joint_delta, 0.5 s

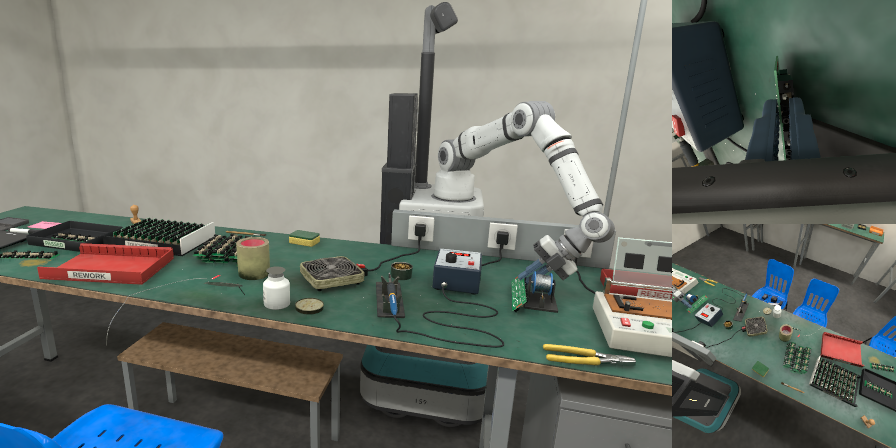R joints 56 61 77 -35 75 57, 270 -524 37, -69 4 -72, 72 -5 -69, 8. Torso joints 466. Base. Camera 67 -1831 569, -24 93 -30, 97 25 0

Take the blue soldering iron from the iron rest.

R500499500501500499516 B500500500
